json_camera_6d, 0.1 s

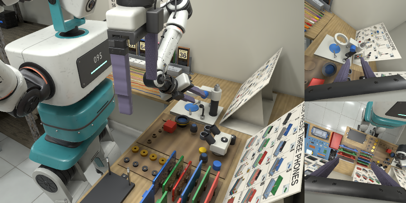R -25 -26 487, 2 83 55, 33 -53 78, 128. L 189 -18 994, 70 23 67, 69 -46 -56, 42. Base. Camera 1503, -2 -83 -55
{"right": {"position": [-0.025, -0.026, 0.487], "rotation": [-0.942, -0.172, 0.287, 0.335, -0.526, 0.782], "gripper": 0.128}, "left": {"position": [0.189, -0.018, 0.994], "rotation": [-0.179, -0.858, 0.482, 0.686, -0.460, -0.564], "gripper": 0.042}, "base": [0.000, 0.000, 0.000]}

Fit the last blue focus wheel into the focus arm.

{"right": {"position": [-0.025, -0.026, 0.487], "rotation": [-0.942, -0.172, 0.287, 0.335, -0.526, 0.782], "gripper": 0.128}, "left": {"position": [0.192, 0.018, 0.940], "rotation": [-0.322, -0.599, 0.733, 0.639, -0.709, -0.298], "gripper": 0.042}, "base": [0.000, 0.000, 0.000]}
